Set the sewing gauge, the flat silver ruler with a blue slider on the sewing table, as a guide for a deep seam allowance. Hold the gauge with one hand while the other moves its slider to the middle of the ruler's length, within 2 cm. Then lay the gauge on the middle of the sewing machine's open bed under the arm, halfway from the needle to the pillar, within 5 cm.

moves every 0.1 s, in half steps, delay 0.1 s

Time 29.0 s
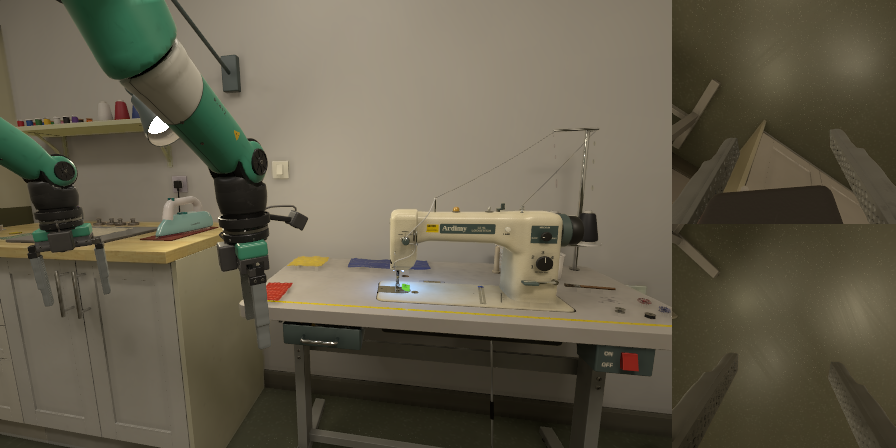C508 R469557362502600507546505411080e454453316 L369557397501600507415505448080e360453351

hold
B501498500
B503493499
B507486498
B511479497
B514472496
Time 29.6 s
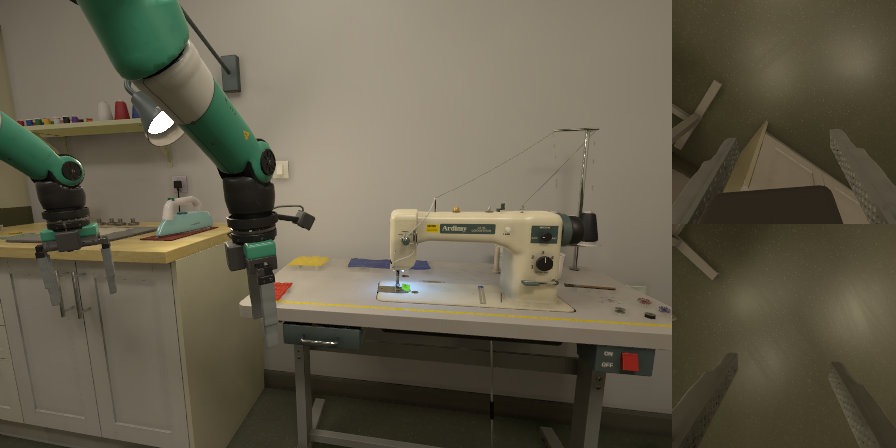C508 R474557363502600507545505411080e459453318 L374557399502600507415505448080e365453353

B517466495
B520460494
B523454494
B525449493
B528445492
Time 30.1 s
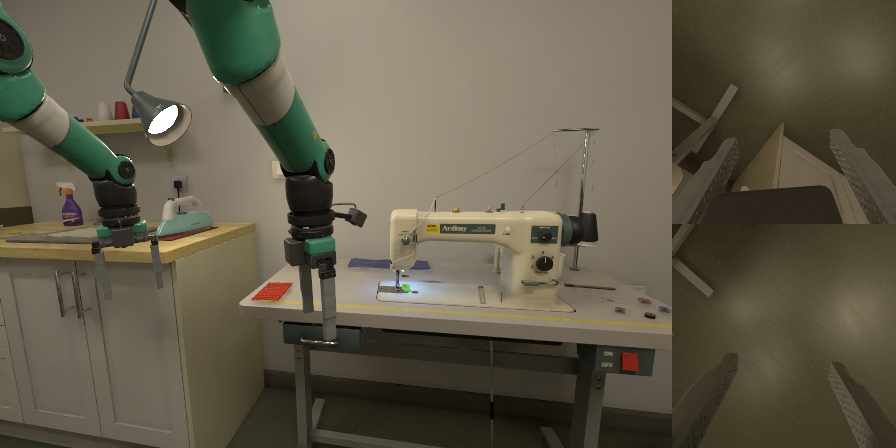C508 R498557368503600507543505410080e482453323 L399557406502600507414505450080e389453360

B530441492
B531438492
B531436491
B532434490
B533433490
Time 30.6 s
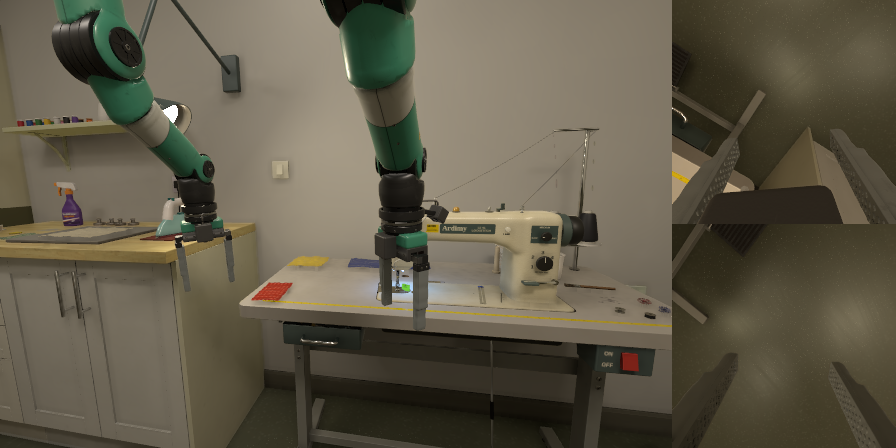C508 R534557374503600507540505409080e517453330 L436557416502600507412505453080e425453370

B533433491
B533435491
B532436491
B531438491
B529441492
